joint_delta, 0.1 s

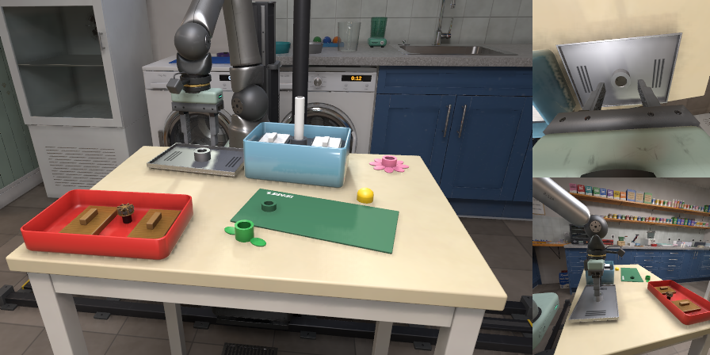R joints -54 -6 -60 127 -6 56 4, 373 -60 59, 0 0 -100, -13 -99 0, 59. Torso joints 320. Camera 1230 224 360, -90 -13 -41, -14 99 -1

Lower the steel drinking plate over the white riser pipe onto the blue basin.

R499524487511523475475500
